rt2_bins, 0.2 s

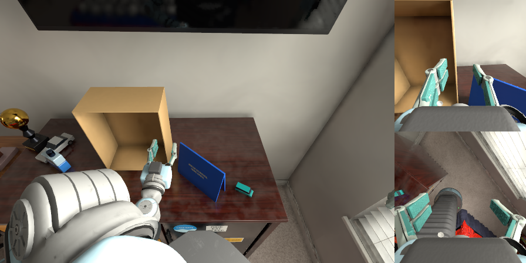R 552 -212 266, 0 0 -100, 0 -100 0, 120. L 291 428 217, 75 66 -6, 66 -75 -1, 56. Camera 78 57 711, 50 49 -71, 70 -71 0

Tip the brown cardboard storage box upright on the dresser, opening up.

0 128 128 128 128 128 128 0 124 139 125 135 117 134 136
